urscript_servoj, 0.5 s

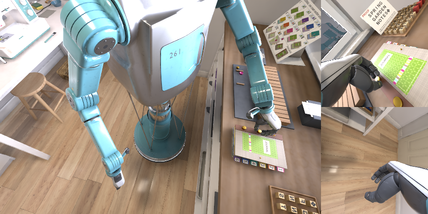R joints -22 18 7 79 2 -48 7, 145 -444 619, -51 -21 -84, 86 -24 -46, 40, tips 15 19 125, 21 74 125, 4 75 126. L joints 35 32 -59 92 7 -69 73, 497 202 811, 0 -1 -100, -96 -28 0, 16, tips 16 -31 124, 24 -61 125, 6 -64 125. Torso joints 382. Base. Camera 396 -347 1464, -41 37 -84, 67 74 0
servoj([-0.3919, 0.3175, 0.1208, 1.3847, 0.0286, -0.8315, 0.1187]) # right
rq_move(149) # right
set_thumb([0.015, 0.019, 0.125]) # right
set_index([0.021, 0.074, 0.125]) # right
set_middle([0.004, 0.075, 0.126]) # right
servoj([0.6025, 0.5614, -1.0245, 1.6024, 0.1266, -1.2126, 1.2676]) # left
rq_move(213) # left
set_thumb([0.016, -0.031, 0.124]) # left
set_index([0.024, -0.061, 0.125]) # left
set_middle([0.006, -0.064, 0.125]) # left
set_torso([0.382])
set_base([0.000, 0.000, 0.0000])

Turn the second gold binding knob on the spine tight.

rq_move(147) # right
set_index([0.021, 0.074, 0.126]) # right
servoj([0.6690, 0.1419, -0.8210, 1.1735, -0.0843, -1.7882, 1.9437]) # left
rq_move(214) # left
set_thumb([0.015, -0.031, 0.124]) # left
set_index([0.025, -0.060, 0.126]) # left
set_middle([0.006, -0.063, 0.125]) # left
